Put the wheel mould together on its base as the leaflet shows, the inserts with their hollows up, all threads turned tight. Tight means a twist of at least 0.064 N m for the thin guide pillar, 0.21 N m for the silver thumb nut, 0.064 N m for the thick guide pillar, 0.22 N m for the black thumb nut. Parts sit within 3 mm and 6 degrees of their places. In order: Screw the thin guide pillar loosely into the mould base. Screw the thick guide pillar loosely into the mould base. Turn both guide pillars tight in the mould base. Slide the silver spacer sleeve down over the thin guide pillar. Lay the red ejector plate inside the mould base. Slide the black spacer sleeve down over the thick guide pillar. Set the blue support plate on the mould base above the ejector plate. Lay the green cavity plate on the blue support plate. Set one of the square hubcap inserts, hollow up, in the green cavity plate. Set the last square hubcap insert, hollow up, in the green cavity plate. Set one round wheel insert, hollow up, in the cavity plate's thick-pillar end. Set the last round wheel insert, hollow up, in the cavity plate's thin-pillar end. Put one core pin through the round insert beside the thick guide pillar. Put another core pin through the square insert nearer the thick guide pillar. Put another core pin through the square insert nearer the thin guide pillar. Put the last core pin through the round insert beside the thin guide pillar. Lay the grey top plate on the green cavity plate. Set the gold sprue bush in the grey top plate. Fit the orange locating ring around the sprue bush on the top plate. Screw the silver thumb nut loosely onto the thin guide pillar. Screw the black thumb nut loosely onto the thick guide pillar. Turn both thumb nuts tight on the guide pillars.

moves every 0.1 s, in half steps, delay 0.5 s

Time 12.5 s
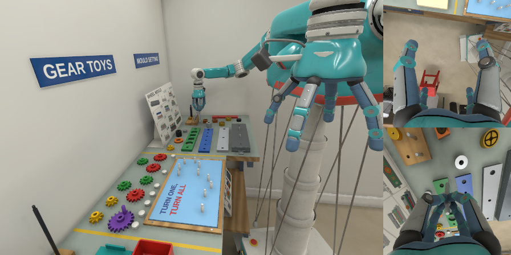C522 R505586533499600499542500409005t500493622i508500622m500511623r490500622e573532560 L546534322500600500434500575126t500573623i573500623m500427623r427500623e607477283

R546494434500464500500
R546494434498464499500i469501474m499464468r535501469
R545494436499462498500i469501474m499464468r535501469
R545496436500464500500t499523483i469501474m499464468r535501469
R546496434500464500500t499523483i469501474m499464468r535501469
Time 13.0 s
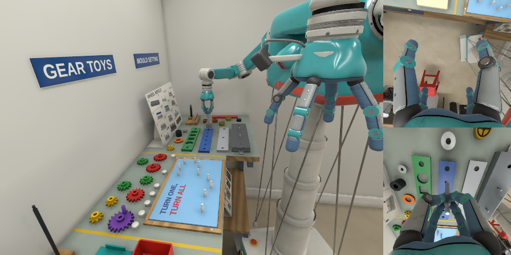C522 R517586516499600499570500429005t500493622i508500622m500511623r490500622e576534560 L546534322500600500434500575126t500573623i573500623m500427623r427500623e607477283

R546494434500464500500t499523483i469501474m499464468r535501469
R546494434500462500500t499523483i470501474m498464468r535501469
R545494436500462500500t499523483i470501474m498464468r535501469e482524468
R546494434500464500500t499523483i470501474m498464468r535501469e475520466
R546494434500464500500t499523483i470501474m498464467r535501468e459506468
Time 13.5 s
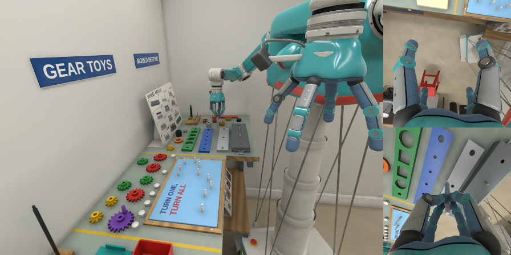C522 R530585498500600499590500457005t500493622i508500622m500511623r490500622e573538556 L546534322500600500434500575126t500573623i573500623m500427623r427500623e607477283

R546494434500462500500t499523483i470501474m498464467r535501468e454498466
R545496436500464500500t499523483i470501474m498464467r535501468e451496461
R542496441500466500500t499523483i470501474m498464467r535501468e450496457
R537496450500472500500i470501475m498464468r535501469e451492459
R526504466500480500500t499523483i470502474m498464467r535501468e469496470
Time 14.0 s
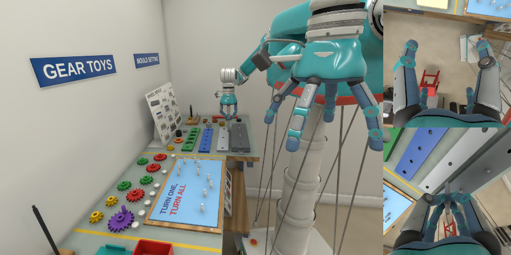C522 R541584482500600499599500487005t500493622i508500622m500511623r490500622e569542549 L546534322500600500434500575126t500573623i573500623m500427623r427500623e607477283

R514512481500490500500t499523483i470502474m498464467r535501468
R506514493501496498500t499522483i470502474m498464467r535501468
R502510499t499522483i470502474m498464467r535502468
R500508500t499522483i470502475m498464467r535502468
R500508500t499522483i470502475m498464467r535502468
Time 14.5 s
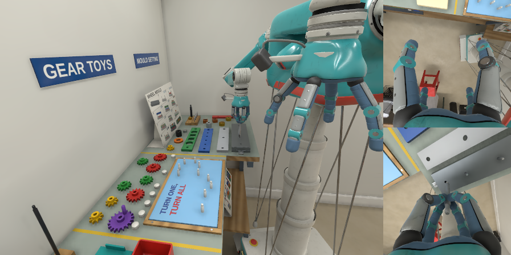C522 R552585466499600500598501519005t500493622i508500622m500511623r490500622e554541537 L546534322500600500434500575126t500573623i573500623m500427623r427500623e607477283

Rt499522483i470502475m498464467r535502468
Rt499522484i470502475m498464467r535502468
Rt499522484i470502475m498464467r535502468
Rt499522484i470502475m498464467r535502468
Rt499522484i470502476m498464467r535502468
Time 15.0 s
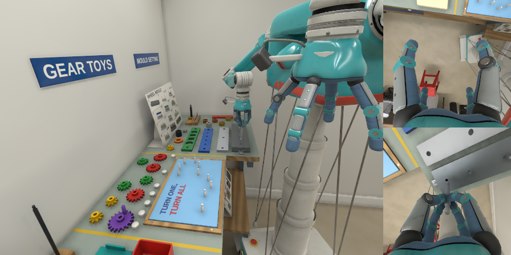C522 R553588465500600500598500521005t500492622i508500622m500511623r490500622e555542537 L546534322500600500434500575126t500573623i573500623m500427623r427500623e607477283

Rt499522484i470502476m498464467r535502468
Rt499522484i470502476m498464467r535502468
Rt499522483i470502475m498464466r535502467
Rt499522483i470502475m498464466r535502467
Rt499522484i470502475m498464467r535502467
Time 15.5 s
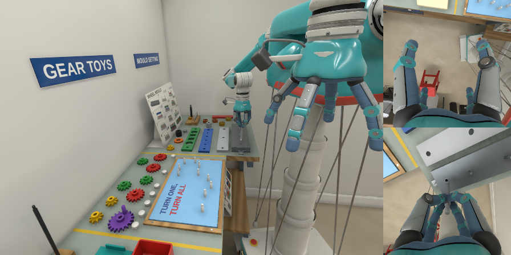C522 R553588465500600500598500521005t500492622i508500622m500511623r490500622e555542537 L546534322500600500434500575126t500573623i573500623m500427623r427500623e607477283

R502498501t499522484i470502476m498464468r535502468
R500508500498500499500t499522484i470502475m498464467r535502467
R498518501494500498500t499522484i470502475m497464467r535502467
R498518501t499522484i470502475m497464467r535502467
R500516500t499522484i470502476m497464467r535502467
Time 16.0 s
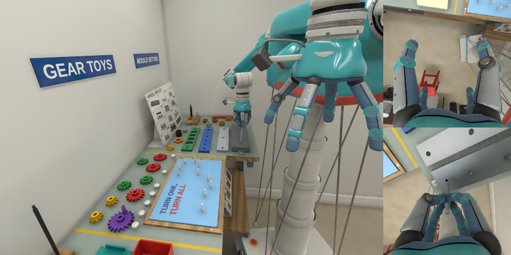C522 R553588465500600500598500521005t500492622i508500622m500511623r490500622e555542537 L546534322500600500434500575126t500573623i573500623m500427623r427500623e607477283

R502514499t499522484i470502476m497464467r535502467
R502512501t499522484i470502476m497464467r535502467
R500512500t499522484i470502476m497464467r535502467
R500512500t499522484i470502476m497464467r535502467
Rt499522484i471502476m497464467r536502467
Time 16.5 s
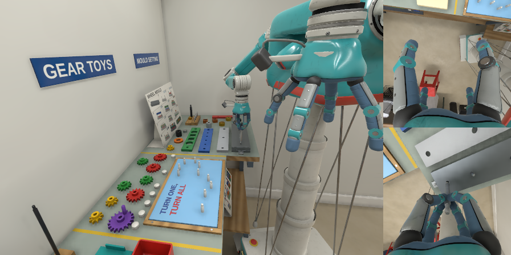C522 R552593465501600498598499521005t500492622i508500622m500511623r490500622e557542538 L546534322500600500434500575126t500573623i573500623m500427623r427500623e607477283

R504504499501500498500t499522484i470502476m497464467r535502468
Rt499522484i470502476m497464467r535502468
Rt499522484i470502476m497464467r535502468
Rt499522484i470502476m497464467r535502468
Rt499522484i470502476m497464467r535502468
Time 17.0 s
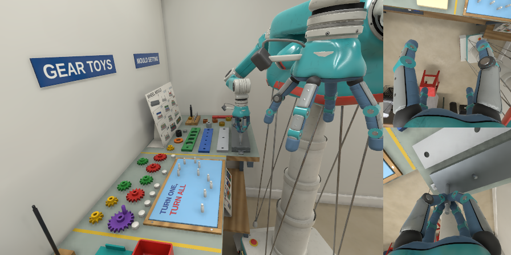C522 R552596465501600498598500521005t500492622i508500622m500511622r490500622e557543538 L546534322500600500434500575126t500573623i573500623m500427623r427500623e607477283

R504504499500508500500t499522484i470502476m497464467r535502468
R505502497498550499500t499522484i470502476m497464467r535502468
R505502497498594499500t499522484i470502476m497464467r535502468e556542495
R505502497498616499500t499522484i470502476m497464467r535502467
R505502497498620499500t499522484i470502476m497464467r535502467
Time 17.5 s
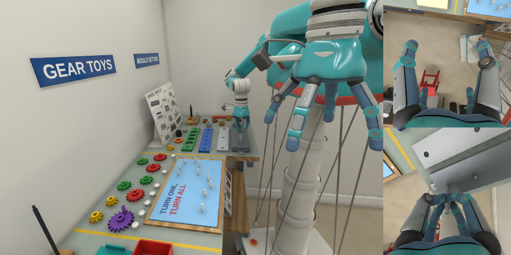C522 R552596465501600498598499521005t500492622i508500622m500511622r490500622e557543538 L546534322500600500434500575126t500573623i573500623m500427623r427500623e607477283

R503502497498622499500t499522484i470502476m497464467r535502468e572552475
R504502495499620498500t499522484i470502476m497464467r535502468
R502502494498622499500t499522484i470502476m497464467r535502467
R502502494498622499500t499522484i471502476m497464467r535502468e578544452
R502502494498622499500t499522484i471502476m497464467r534502468
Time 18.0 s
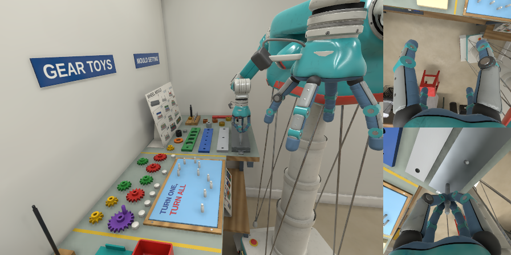C522 R552596465499600496589499454005t500492622i509500622m500511622r490500622e566549537 L546534322500600500434500575126t500573623i573500623m500427623r427500623e607477283

R500502494498622499500t499522484i471502476m497464467r535502468
R499500496498622499500t499522484i471502476m497464466r535502468
R499500496498620499500t499522484i471502476m497464467r535502468
R497500495500612500500t499522484i471502476m497464467r535502468
R499500498500602500500t499522484i471502477m497464467r535502468e522506467
